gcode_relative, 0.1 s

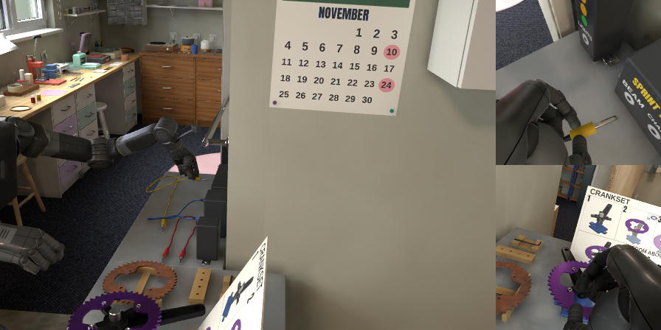R 424 -347 1022, 34 38 -86, 94 -13 31, 7, tips 17 31 106, 18 62 108, 6 44 74, -10 40 66, -22 39 60. L 581 428 887, 35 -36 -86, -14 -93 33, 1, tips 17 -35 106, 18 -58 108, 6 -45 62, -10 -43 56, -22 -42 51. Base. Camera 873 -1157 1578, -6 93 -36, 100 8 4

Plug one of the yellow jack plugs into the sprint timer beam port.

T1 G91 G1 X0.4 Y-0.1 Z-0.2 A0.0 B0.0 C0.0 S6.9
T2 G91 G1 X5.1 Y0.8 Z-4.1 A0.0 B0.4 C1.7 S0.0
